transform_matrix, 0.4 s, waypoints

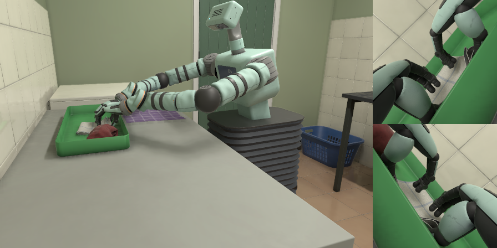R 728 -37 27, 42 20 -89, 81 37 46, 33, tips 13 16 105, 18 63 106, 4 62 106. L 728 35 27, 41 -19 -89, -80 38 -46, 33, tips 13 -16 104, 18 -63 105, 3 -62 105. Base. Camera 761 1177 346, -31 -91 -28, -95 33 0
right matrix: -0.421 0.806 0.417 0.728 0.907 0.372 0.197 -0.037 0.004 0.461 -0.887 0.027; gripper: 0.033; thumb: 0.013 0.016 0.105; index: 0.018 0.063 0.106; middle: 0.004 0.062 0.106
left matrix: -0.425 -0.805 0.415 0.728 -0.905 0.378 -0.194 0.035 -0.001 -0.458 -0.889 0.027; gripper: 0.033; thumb: 0.013 -0.016 0.104; index: 0.018 -0.063 0.105; middle: 0.003 -0.062 0.105
base: 0.000 0.000 0.000

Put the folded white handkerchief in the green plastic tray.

right matrix: -0.421 0.822 0.385 0.721 0.907 0.379 0.183 -0.037 0.004 0.426 -0.905 0.029; gripper: 0.036; thumb: 0.013 0.015 0.105; middle: 0.004 0.063 0.106
left matrix: -0.425 -0.819 0.385 0.721 -0.905 0.385 -0.180 0.035 -0.001 -0.425 -0.905 0.029; gripper: 0.036; thumb: 0.013 -0.014 0.104; middle: 0.004 -0.062 0.106
